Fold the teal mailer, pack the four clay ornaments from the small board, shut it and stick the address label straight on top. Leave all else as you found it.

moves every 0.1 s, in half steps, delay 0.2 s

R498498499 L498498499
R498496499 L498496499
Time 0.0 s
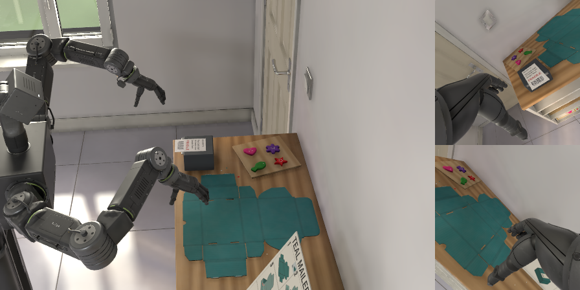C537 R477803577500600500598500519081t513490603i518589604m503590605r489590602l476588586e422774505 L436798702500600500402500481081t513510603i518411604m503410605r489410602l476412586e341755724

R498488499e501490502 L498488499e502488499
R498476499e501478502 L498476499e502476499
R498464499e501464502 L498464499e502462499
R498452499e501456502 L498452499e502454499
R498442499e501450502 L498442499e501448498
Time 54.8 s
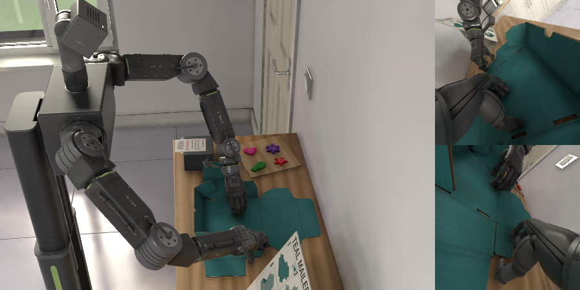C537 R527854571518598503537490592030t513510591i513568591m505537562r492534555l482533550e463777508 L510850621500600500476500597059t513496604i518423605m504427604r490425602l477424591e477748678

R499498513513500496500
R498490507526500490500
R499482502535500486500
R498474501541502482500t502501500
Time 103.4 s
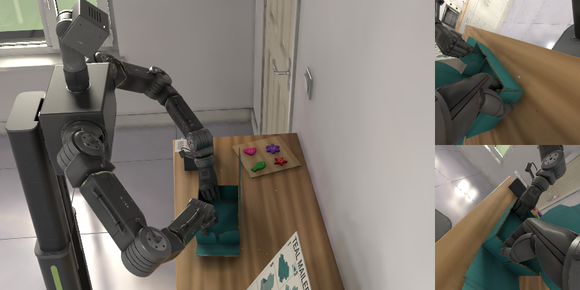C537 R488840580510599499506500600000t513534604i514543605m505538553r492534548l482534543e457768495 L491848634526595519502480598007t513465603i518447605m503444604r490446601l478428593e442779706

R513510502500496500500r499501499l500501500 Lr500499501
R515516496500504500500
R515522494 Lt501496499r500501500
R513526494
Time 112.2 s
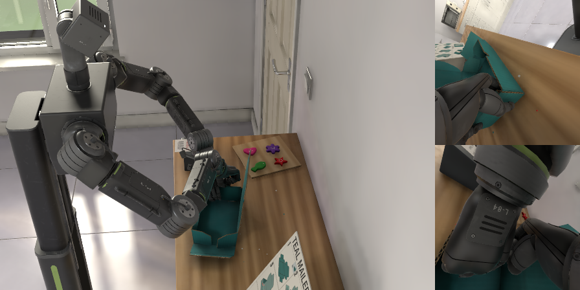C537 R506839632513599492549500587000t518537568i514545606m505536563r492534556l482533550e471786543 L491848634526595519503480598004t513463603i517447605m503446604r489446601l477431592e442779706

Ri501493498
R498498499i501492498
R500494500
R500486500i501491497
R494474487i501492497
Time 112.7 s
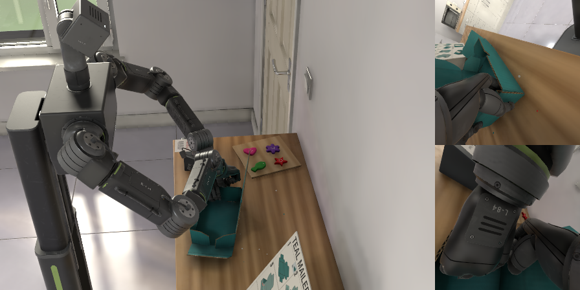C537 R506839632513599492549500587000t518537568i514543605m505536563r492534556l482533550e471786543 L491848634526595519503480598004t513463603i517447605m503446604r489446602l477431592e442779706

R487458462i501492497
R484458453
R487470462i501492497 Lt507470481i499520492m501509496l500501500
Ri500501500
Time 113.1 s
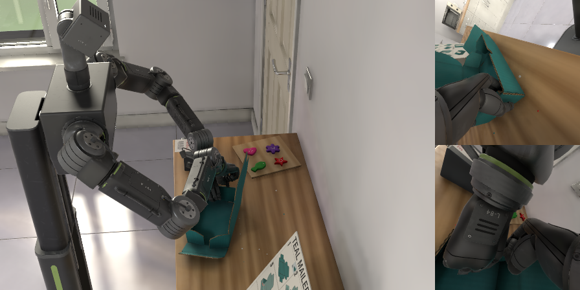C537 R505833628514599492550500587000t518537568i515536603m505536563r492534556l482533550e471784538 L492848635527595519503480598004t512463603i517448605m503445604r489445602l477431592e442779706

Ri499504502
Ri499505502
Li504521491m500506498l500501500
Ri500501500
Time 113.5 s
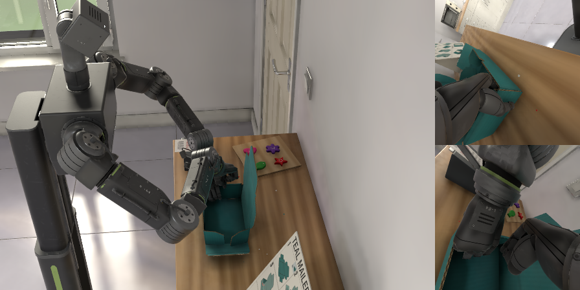C537 R504832626513599492549500587000t518536568i515538604m505536563r492534556l482533550e471784536 L492848635526595519503480598004t513463603i513447605m504447603r490449601l477432592e442779706

Ri500501500
R497500497
Ri500500501
Ri500498500
Ri500499500
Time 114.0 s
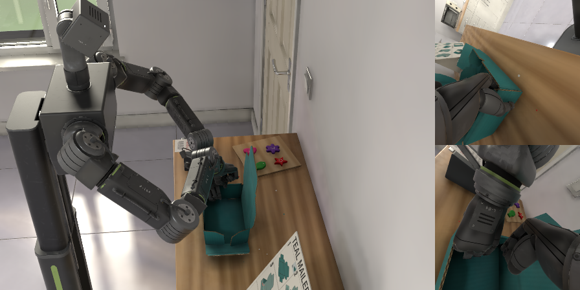C537 R504832626513599492549500587000t518537568i515540604m505536563r492534556l482533550e471784536 L492848635526595519502480598004t513463603i513447605m503447604r490449601l477433592e442779706

hold
Ri500501500 Lt505470481i503522490r500502500l500501500
Ri500501500
Rt500500506i499508502
Rt498493524i497525504 Lt502470481i497520492m500504499r500502500l500501500
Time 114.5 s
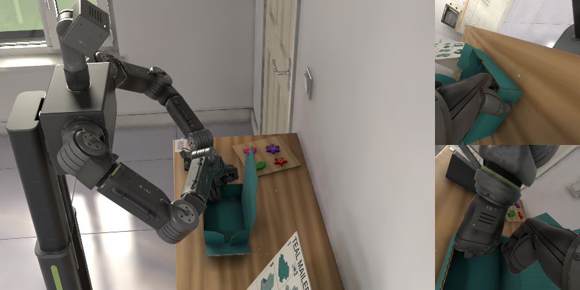C537 R504832626513599492549500587000t518537568i515539604m505536563r492534556l482533550e471784536 L492848635526595519502480598004t514463603i518447605m503448604r490449601l477433592e442779706

Rt496473536i497536503
Rt496457529i499543498
Rt497461514 Li500521491m500505498r500504499l500501500
Rt499475501
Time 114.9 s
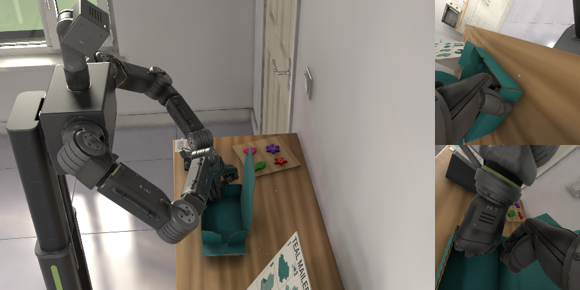C537 R504832626513599492549500587013t515524597i512563608m505536563r492534556l482533550e471784536 L491848635526595519502480598004t514463603i516447605m503447604r489449602l477434592e442779706

Ri500510497
Rt500495499i500506498l501500500
hold
Lt500470481i495520492m501504499r501504499l500501500
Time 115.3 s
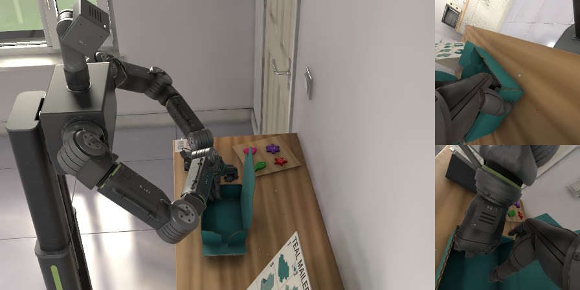C537 R504832626513599492549500587057t513491603i513586605m505536563r492534556l482533550e471784536 L492848634526595519502480598004t516464604i521447605m503448604r489450601l476435592e442779706

hold
hold
Li500521491m500504498r501505498l501502500
hold
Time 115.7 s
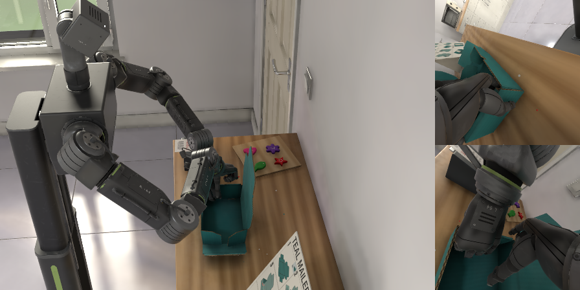C537 R504832626513599492549500587059t513489603i513586605m505536563r492534556l482533550e471784536 L491848635526595519502480598004t514463603i516447605m503448604r489450602l476436592e442779706

hold
hold
hold
hold
hold
hold
Lt501471482l500501500
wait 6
Lr500506497l500501500
hold
hold
hold
hold
hold
Lt500471482m501503499l500502500
hold
hold
Lt500471483l501502500
hold
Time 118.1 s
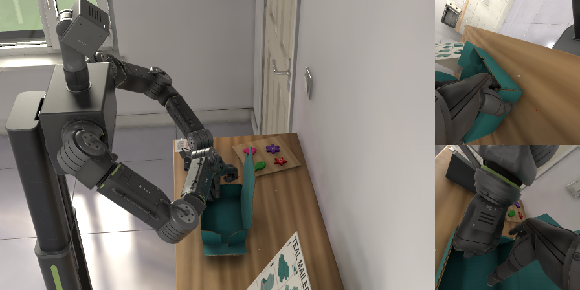C537 R504832626513599492549500587059t513489603i513586605m505536563r492534556l482533550e471784536 L491848635526595519503480598004t513463603i517447605m504447604r489450601l477441592e442779706

Ll500502500
hold
Lm500503499l500502499
Ll500503499
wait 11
Lt499472483i500521490r501507497l501501500
hold
hold
hold
hold
hold
hold
hold
hold
hold
hold
Li501521491m500502500r502507496
hold
hold
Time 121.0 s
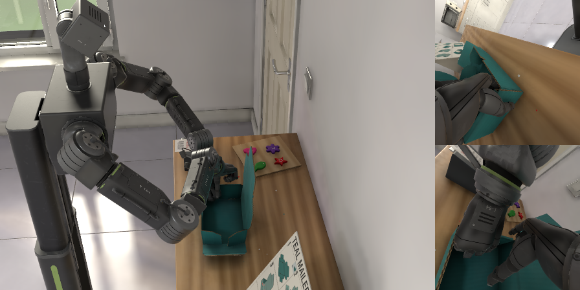C537 R504832626513599492549500587059t513489603i513586605m505536563r492534556l482533550e471784536 L491848635526595519502480598004t512464604i515447605m504447604r489450601l477446591e442779706

Lt501472483i502522490r501506497
hold
hold
Li498518492r500505498
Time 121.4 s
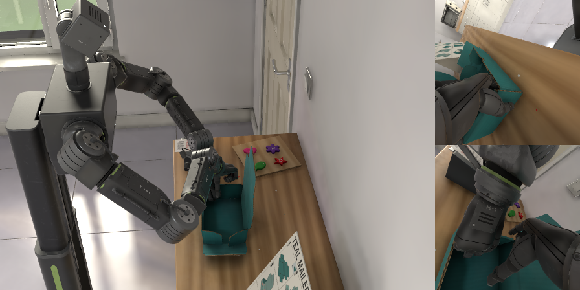C537 R504832626513599492549500587059t513489603i513586605m505536563r492534556l482533550e471784536 L492848635526595519502480598004t512464604i519448605m504447604r490451600l477446591e442779706

Lt500471483i497517493
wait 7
Lt501471483i497518492m500503499
hold
hold
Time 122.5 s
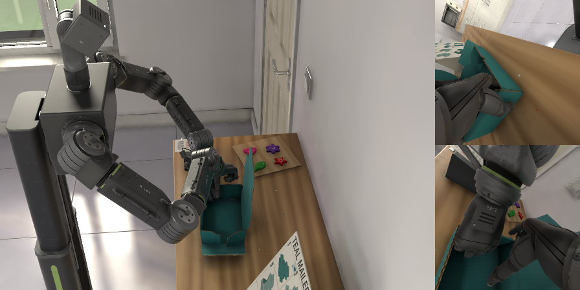C537 R504832626513599492549500587059t513489603i513586605m505536563r492534556l482533550e471784536 L492848635526595519502480598004t513464604i519448605m504447604r490450600l477446591e442779706

Li499520492
hold
Lt503472484i501521491
Li503523490
hold
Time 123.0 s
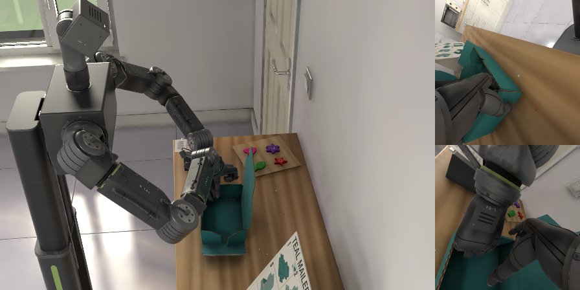C537 R504832626513599492549500587059t513489603i513586605m505536563r492534556l482533550e471784536 L491849635526595519503480598004t511464603i513448605m503447604r489450600l477446591e442779706

hold
Li499520491
hold
hold
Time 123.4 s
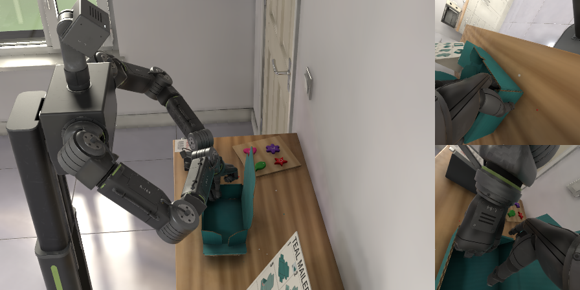C537 R504832626513599492549500587059t513489603i513586605m505536563r492534556l482533550e471784536 L492848635526595519502480598004t512464604i518448605m504448604r490451600l477446591e442779706

hold
Li501521491
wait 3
Li499520492
hold
hold
Li497518492
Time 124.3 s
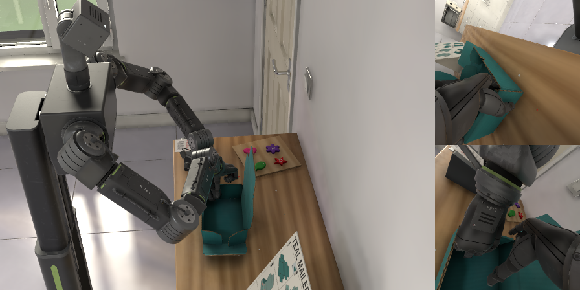C537 R504832626513599492549500587059t513489603i513586605m505536563r492534556l482533550e471784536 L492848635526595519502480598004t513464604i519448605m504448604r490451600l477446591e442779706

hold
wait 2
Li498519492r500504498
hold
Li499520491
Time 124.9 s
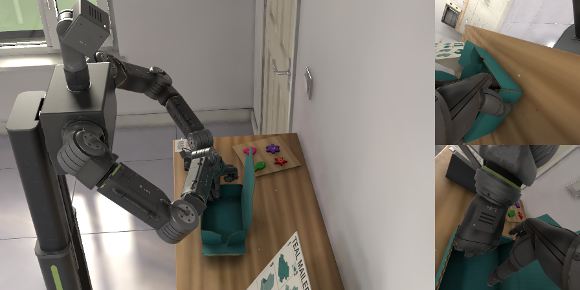C537 R504832626513599492549500587059t513489603i513586605m505536563r492534556l482533550e471784536 L492848635526595519502480598004t513464604i518448605m504448604r490451600l477446591e442779706

Lt503471484i501522490
hold
hold
Li499520491
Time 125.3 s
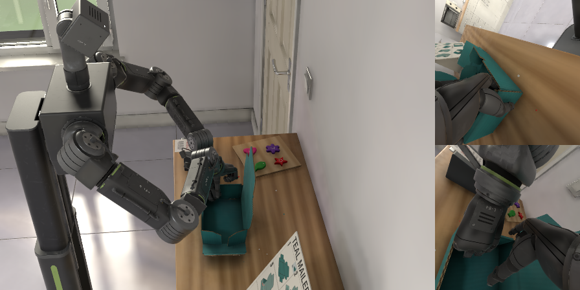C537 R504832626513599492549500587059t513489603i513586605m505536563r492534556l482533550e471784536 L492848635526595519503480598004t512464604i516448605m503448604r489450600l477446591e442779706

hold
Li498519492
hold
Lt502471483i497518493
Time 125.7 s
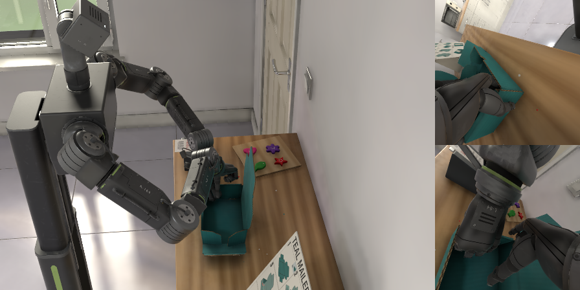C537 R504832626513599492549500587059t513489603i513586605m505536563r492534556l482533550e471784536 L492848635526595519502480598004t513464604i520448605m504448604r489451600l477446591e442779706

Li495516493
hold
Li496518493
Li498520491m500503498
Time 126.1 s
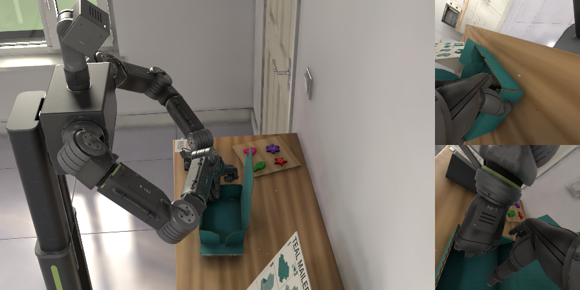C537 R504832626513599492549500587059t513489603i513586605m505536563r492534556l482533550e471784536 L492848635526595519502480598004t514464604i519448605m504448604r489451600l477446591e442779706

hold
hold
Li503523489
hold
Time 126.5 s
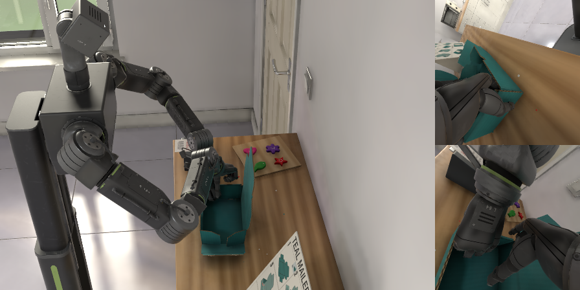C537 R504832626513599492549500587059t513489603i513586605m505536563r492534556l482533550e471784536 L491849635526595519503480598004t511464604i513448605m503447604r489450600l477446591e442779706

hold
Li499520491m500503499r501503499
hold
Li497519492
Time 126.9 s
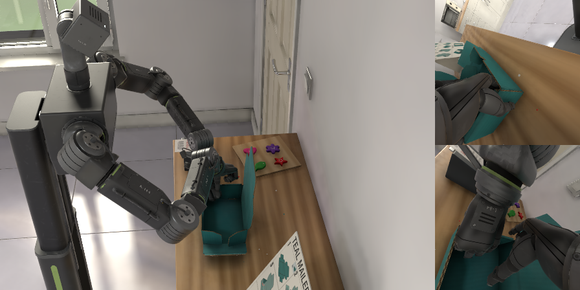C537 R504832626513599492549500587059t513489603i513586605m505536563r492534556l482533550e471784536 L492848635526595519502480598004t513464604i519448605m503448603r489451599l477446591e442779706

Li495517493m500502500
hold
Li498520491
Li500521490m500503499
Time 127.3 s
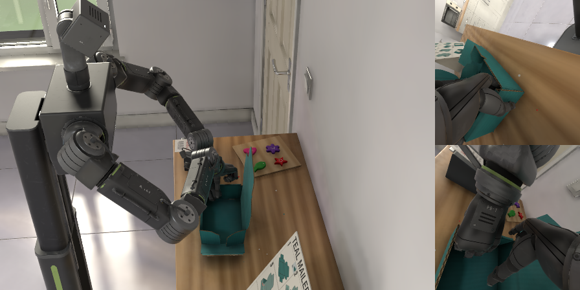C537 R504832626513599492549500587059t513489603i513586605m505536563r492534556l482533550e471784536 L491848635526595519502480598004t513464604i517447605m503448604r490450600l477446591e442779706

Li501522490
R498498494t500507501i500497500 Li503523489
R494494473t500513501i500491500 Li501522490
R488490445t500516501i500488500e497486447 Li499521491
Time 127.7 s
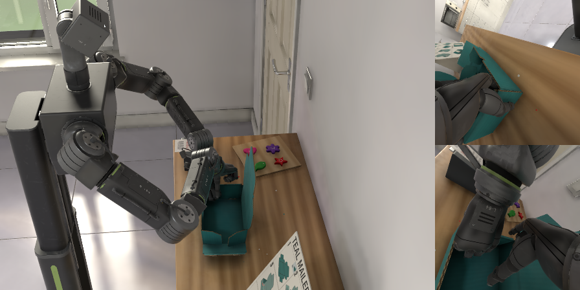C537 R504832626513599492549500587059t513489603i513586605m505536563r492534556l482533550e471784536 L492848635526595519502480598004t512464604i517447605m503447604r490450600l477446591e442779706

R483486420500498500500t500513500
R484484407500496500500t500512500i500491500
R486486406499490496500t500514500i500488500
R490490413498482492500i500487500
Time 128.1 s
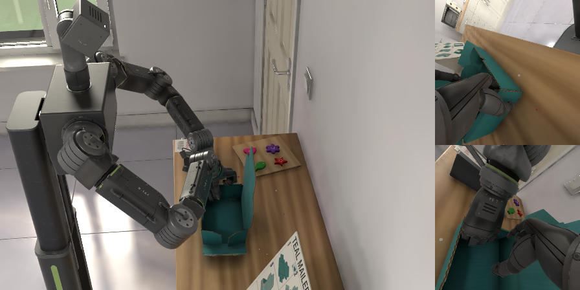C537 R502830617514599493549500587036t513506604i513574605m505536563r492534556l482533550e469781524 L492848635526595519502480598004t513464604i518447605m503448604r490450600l477446591e442780706

R494494423497474488500t500503500i500494500
R498496430496472487500t500501500i500496500
R500498435496470485500t500498500i500499500
R501498437496470485500t500508498i501490498m500500499r500500499l500500499
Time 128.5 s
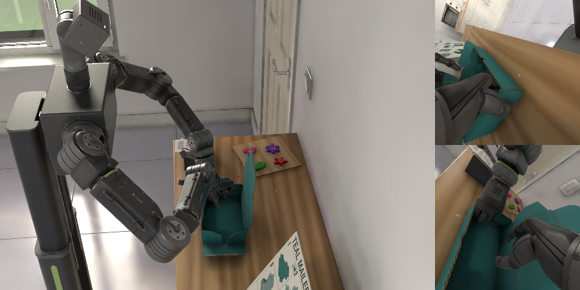C537 R501828602520598493539498592020t513517605i513562605m505536562r492534556l482533550e465776510 L492848635526595519502480598004t513464604i518447605m503448604r490450600l477446591e442780706

R499498438496470487500t500501500i500498500m500501500r500500499
R499498438496470487500t500506499i500494499m500500499
R499498438496470487500t501513497i501488497m500500498r500500498l500500498
R501498439496470487500t499499500i499503500m500500501r500500501l500500501
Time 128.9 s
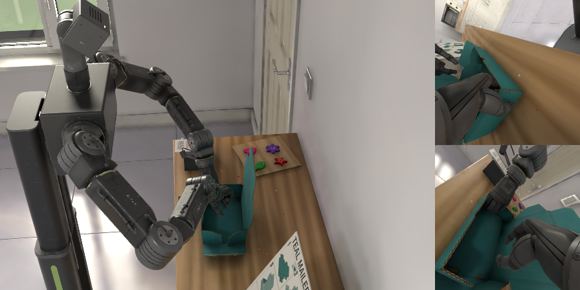C537 R502828591530595496521498598014t513520604i513557605m505537562r492534555l482533550e461769500 L492848635526595519502480598004t513464604i518447605m503448604r490450600l477446591e442780706

R504510441496470487500t499496501m500500501r500500501l500500501
R511524445497474488500t499492502
R521544463497482490500
R528560482
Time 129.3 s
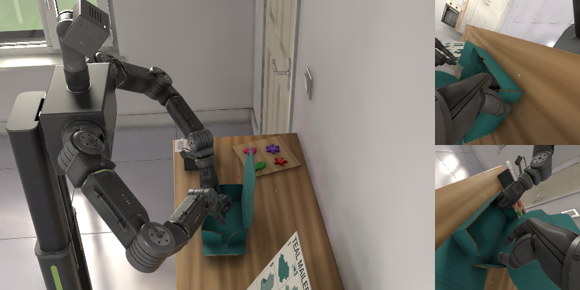C537 R503829581538592500503499600013t512521604i513558605m505537562r492533555l482533550e458763493 L492848635526595519502480598004t513464604i518447605m503448604r490450600l477446591e442780706

R526564497
R523554500
R513532501
hold
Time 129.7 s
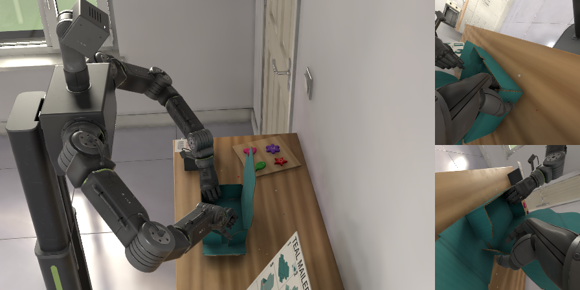C537 R508839577541591502497500600017t512519604i512560605m505537562r492534555l482533550e460765496 L492848634526595519502480598004t513464604i518447605m503448604r490450600l477446591e442780706

hold
hold
hold
R498500501
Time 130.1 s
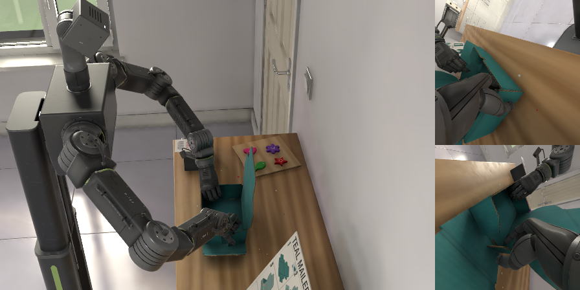C537 R509842577541591501497500600017t512519604i512560605m505537562r492534555l482533550e461766497 L492848634526595519502480598004t513464604i518447605m503448604r490450600l477446591e442780706

Rt500505500i500496500
hold
Rt500505500
Rt500504500i500496500
Rt500504500i500496500
Rt500504500i500496500
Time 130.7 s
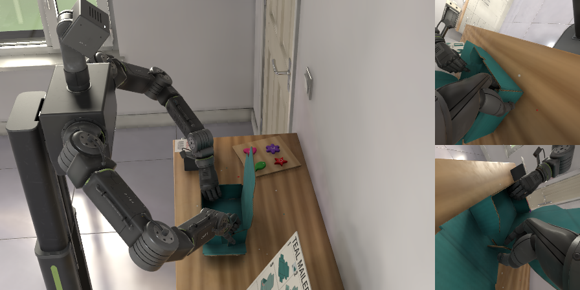C537 R509842577541591501497500600010t512524604i513556605m505537562r492534555l482533550e461766497 L492848634526595519502480598004t513464604i518447605m503448604r490450600l477446591e442780706

Rt500504500i500496500
Rt500504500i500496500
Rt500505500i500496500 Lt504472483i498521490r500502499
Rt500505500i501496500
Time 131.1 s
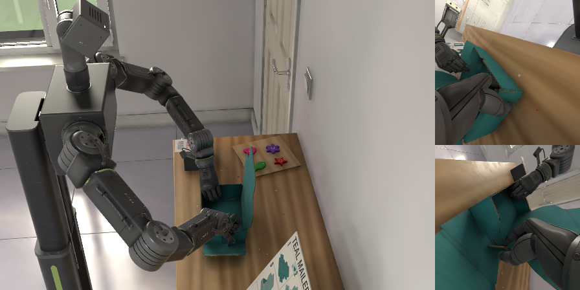C537 R509842577541591501497500600003t513528605i513552605m505537562r492534555l482533550e461766497 L492848634526595519502480598004t513464604i518447605m503448604r490450600l477446591e442780706

Rt500505500i501496500
Rt500505500i501495500 Lt501470483i493516493
Rt500503500i500497500
Rt501509496i501491496m500500499r500500499l500500499
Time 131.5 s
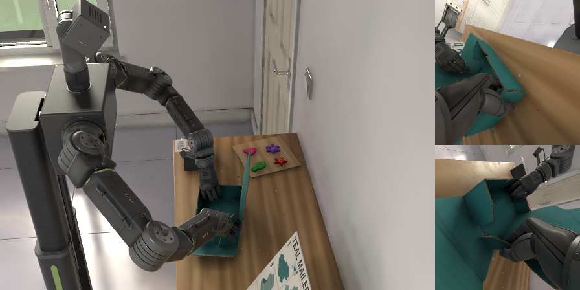C537 R509842577541591501497500600000t513534605i514548606m505537562r492534555l482533550e461766497 L492848634527595519502480598004t515465604i525450604m503448604r490450600l477446591e442780706

Rt503520490i504481490m500500497r500500498l501500498 Lt503471483i497520491r500503499
Rt503521489i504480489r500500497
Rt503522490i504479490m500500497l501500498
Rt504523488i505477488m500500497r500500498l500500498 Li492516493
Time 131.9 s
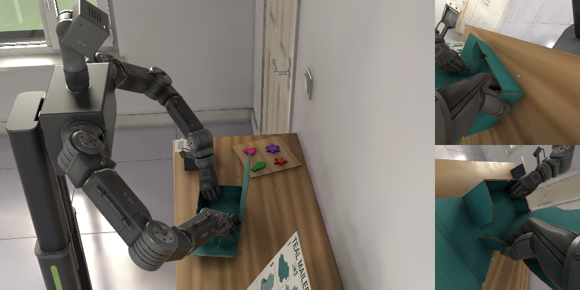C537 R509842577541591501497500600000t512536604i514546605m505537560r492534554l482533549e461766497 L492848634527595519502480598004t514465604i523449605m503447604r489448600l477446591e442780706

Rt504527486i505474486r500500498
Rt505530482i506471482m500500497r500500498l500500498
Rt506533479i507468479r500500498 Lt502478489i495516493m501502499r501502499
Ri507468478m500500498r500500498l501501498 Lt502483493i496513495m501501500r501502500
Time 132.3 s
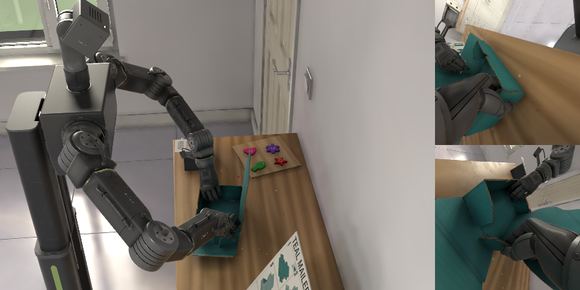C537 R509842577541591502497500600000t512536604i514546605m505537557r492533552l482533547e461766497 L492848634526595519502480598004t513464604i521448605m503447604r489448600l477446591e442780706

Rt507534478i507467478m500500498r500500498 Lt502486494i497512496m501500500r500501500
Rt507535477i507467477m500500498r500501498l500501498 Lt503488495i498510496m500499500r500501500l500499501
Lt503489496i499509497m500499500
Lt503490496i499508497m500499500r500501500
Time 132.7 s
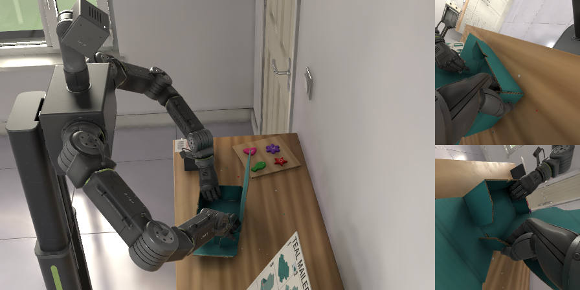C537 R509842577541591502497500600000t512536604i514545605m505537554r492534549l482534544e461766497 L491848634526595519502480598006t512465604i518448605m504446604r489448600l477445592e442780706

Rm500501499r500501499l500501499 Lt503491497r500500501l500501500
Li499507498
R495500504 Lt503492497
R490504509499500496500 Li499506498
R485510515498500494500t508535477r499501499 Lr500501499l500501500
R481516520500500492500
R478524519500500492500 Lt503492498
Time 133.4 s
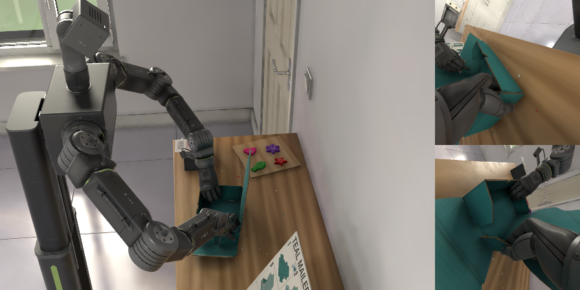C537 R509842578542591501497500600000t512536604i514545605m505538553r492535548l482535543e460767497 L492849634526595519502479598007t512466604i518448605m504445604r489447601l477446592e442780706

R478532517500500494500 Ll500501500
R484532511t506534477r500501500 Li499505499r500499500
R488532508 Lt503491497r500498501
Ll500501500
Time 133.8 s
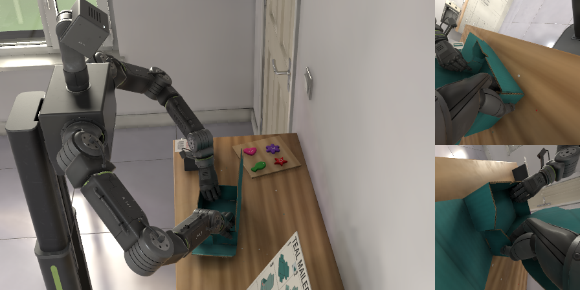C537 R506844580547588501498500600000t512536604i514545605m505538553r491536547l482535543e457772498 L491849634526594519502479598007t512466605i518448604m504445604r489448601l477447592e442780706

hold
hold
hold
Lt504482492i500509497m500502499r500501500
Lt506470483i499516493m500506497r501503499l500501500
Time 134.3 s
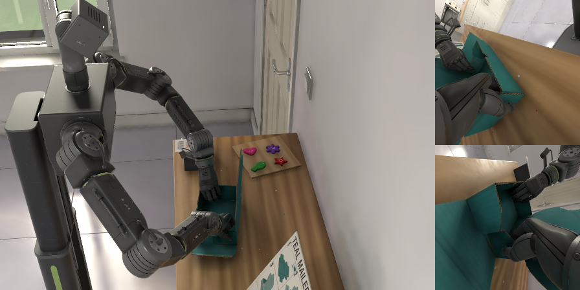C537 R506845580547588502498499600000t511535604i514545605m505538553r491536547l482535543e457773498 L491849634526594519502479598007t512466604i517448605m504445604r489446602l477448592e442780706

Lt507466478i499519491m500508497r501504499
Lt507466479i499520491l500502499
Lt507467479
Lm500505498l500501500
Li497519492
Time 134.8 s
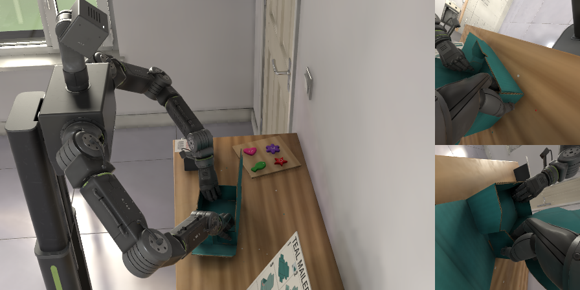C537 R506845580547588501498500600000t511535604i514545605m505538553r491536547l482535543e457773498 L491849635526594519503479598004t513465604i518449604m503448603r490448601l477450591e442780706

R495518504
R498512501498498501500
R504506501498496501500 Li493519491l501499500
R514506504499490502500e533476513
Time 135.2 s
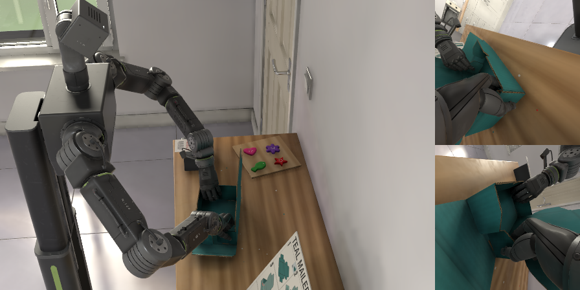C537 R506845580547588502498499600000t511536604i514545605m505538552r491536547l482535543e457773498 L492848634527594519502480598004t516465604i523449605m503448603r490448601l477450592e442780706

R523508508501486502500e548464522
R531508512501482502500 Lt501466479i491519491r500502500l499501500
R534508509498484501500
R527508507 Li493521490m501503499r500502500
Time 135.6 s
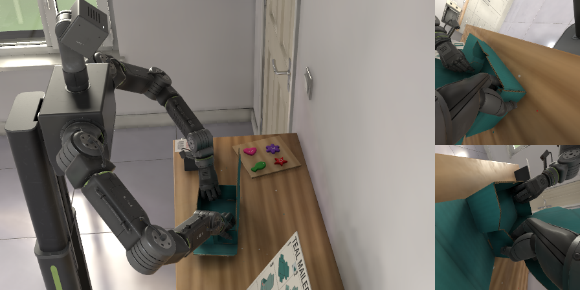C537 R508845581547588504492499600000t513536604i514545605m505538553r491536547l482535543e463768500 L491848634527595519502480598004t518465604i526450605m503449603r490449601l478449592e442780706

R515508502498494501500 Li499521491m501504499r500503499l500499500
hold
Rt504534478i508467476
R500508500500500500500
